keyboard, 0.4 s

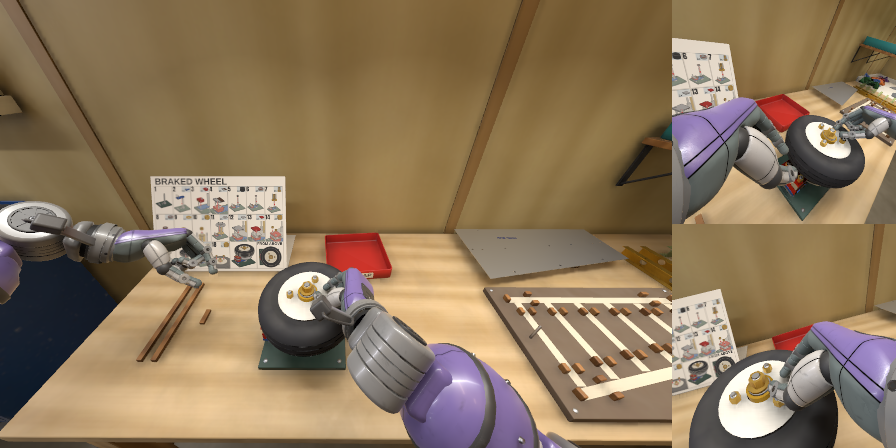R -24 364 286, -61 69 39, 46 -9 88, 2, tips 23 38 122, 15 66 126, 7 43 74, -10 40 66. L -247 313 290, 67 67 -32, -43 0 -90, 9, tips 15 -30 125, 15 -64 125, 6 -44 74, -10 -40 66. Base. Head 0 34. Camera 1358, 0 57 82, 100 0 0

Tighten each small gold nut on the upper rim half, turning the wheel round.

R> z21 thumb -7 -8 1 L> x1
